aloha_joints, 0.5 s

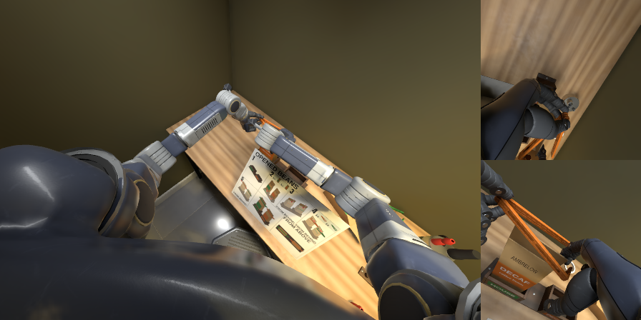R joints 5 50 -76 75 6 -93 92, 542 -21 1019, 7 -5 -100, 87 -48 9, 70, tips 15 4 124, 24 89 126, 7 89 125, -10 40 66, -21 39 59. L joints 34 47 -65 75 49 -64 151, 634 94 1063, 60 -72 -34, 9 -36 93, 8, tips 15 -38 125, 22 -62 128, 4 -61 128, -10 -40 66, -22 -39 59. Torso joints 777. Base. Head 17 61. Camera 98 21 1620, 47 15 -87, 30 -95 0
[0.586, 0.825, -1.135, 1.305, 0.857, -1.110, 2.635, 0.09, 0.015, -0.038, 0.125, 0.022, -0.062, 0.128, 0.004, -0.061, 0.128, -0.010, -0.040, 0.066, -0.022, -0.039, 0.059, 0.083, 0.866, -1.324, 1.314, 0.096, -1.631, 1.612, 0.73, 0.015, 0.004, 0.124, 0.024, 0.089, 0.126, 0.007, 0.089, 0.125, -0.010, 0.040, 0.066, -0.021, 0.039, 0.059, 0.777, 0.000, 0.000, 0.000, 0.305, 1.056]

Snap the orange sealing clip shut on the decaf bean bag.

[0.593, 0.723, -1.107, 1.202, 0.942, -0.983, 2.522, 0.00, 0.015, -0.052, 0.121, 0.021, -0.057, 0.126, 0.005, -0.053, 0.125, -0.010, -0.040, 0.066, -0.021, -0.039, 0.059, 0.083, 0.866, -1.324, 1.313, 0.096, -1.630, 1.612, 0.73, 0.015, 0.004, 0.125, 0.024, 0.089, 0.125, 0.007, 0.089, 0.125, -0.010, 0.040, 0.065, -0.021, 0.040, 0.059, 0.777, 0.000, 0.000, -0.001, 0.305, 1.056]
